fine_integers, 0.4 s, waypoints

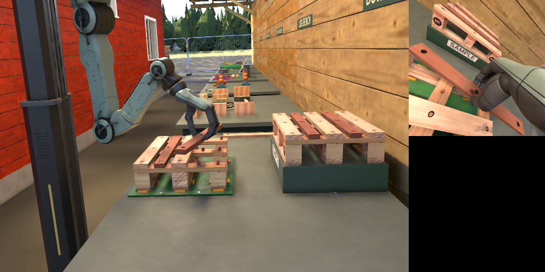R 432 -184 174, 0 -1 -100, 93 -36 1, 30, tips 19 31 148, 28 80 150, 5 79 149, -16 78 146. Base. Camera 300 -1465 459, 11 97 -22, 99 -12 -5
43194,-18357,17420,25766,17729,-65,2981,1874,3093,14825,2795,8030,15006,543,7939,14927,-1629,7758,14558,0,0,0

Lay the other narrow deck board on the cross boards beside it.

44134,-11108,16050,23451,20897,1,1483,2060,6484,13626,2711,6008,14390,528,7139,14596,-1601,7216,14438,15,0,-1
